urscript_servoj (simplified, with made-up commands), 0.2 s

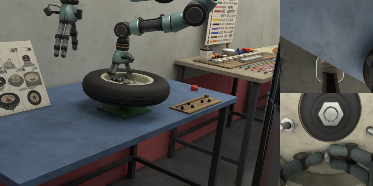R joints 25 10 51 9 -77 -56, 532 -332 117, 0 0 -100, 65 76 0, 8, tips 0 -13 129, 12 12 131, -12 12 131. L joints 49 -15 46 -10 -96 101, 638 91 314, 0 0 -100, 0 -100 0, 126, tips 0 75 145, 12 -74 147, -12 -74 147. Torso joints 939. Base. Camera 242 1267 528, 12 -96 -27, -99 -15 9
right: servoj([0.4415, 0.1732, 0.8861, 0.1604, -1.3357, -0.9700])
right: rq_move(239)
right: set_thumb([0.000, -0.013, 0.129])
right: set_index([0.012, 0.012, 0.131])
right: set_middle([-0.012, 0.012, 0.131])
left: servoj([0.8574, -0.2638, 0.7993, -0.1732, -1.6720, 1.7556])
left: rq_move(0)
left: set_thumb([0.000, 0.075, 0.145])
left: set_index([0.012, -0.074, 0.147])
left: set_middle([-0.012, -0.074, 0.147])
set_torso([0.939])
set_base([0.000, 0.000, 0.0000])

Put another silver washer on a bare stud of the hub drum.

right: rq_move(233)
right: set_thumb([0.000, -0.015, 0.129])
right: set_index([0.012, 0.014, 0.131])
right: set_middle([-0.012, 0.014, 0.131])
set_base([0.000, 0.000, -0.0003])
